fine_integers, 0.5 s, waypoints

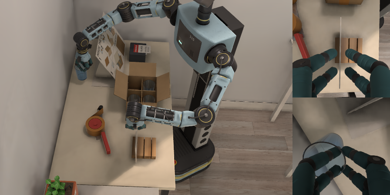R 548 -393 145, 0 0 -100, -61 79 0, 0, tips 18 -7 130, 19 8 131, -19 7 130, -19 -8 130. L 496 178 246, -22 -27 -94, -87 49 6, 12, tips 18 14 131, 19 -14 131, -19 -14 131, -19 14 131. Base. Camera 980 1014 1609, -34 -54 -77, -88 48 6
54783,-39306,14486,10191,-29679,-28,0,1772,-734,13034,1857,810,13079,-1857,735,13040,-1857,-830,13015,49560,17799,24641,14278,-24131,1700,1223,1831,1407,13132,1857,-1435,13062,-1857,-1432,13101,-1857,1411,13109,0,0,0

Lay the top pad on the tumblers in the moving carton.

55161,-32895,26151,6445,-30270,-461,49,1839,1265,11922,1857,-2147,11159,-1857,-2089,11220,-1857,1887,11302,49575,17843,24644,14276,-24128,1715,1225,1832,1383,13133,1857,-1364,13055,-1857,-1436,13097,-1857,1340,13098,-1,6,-1
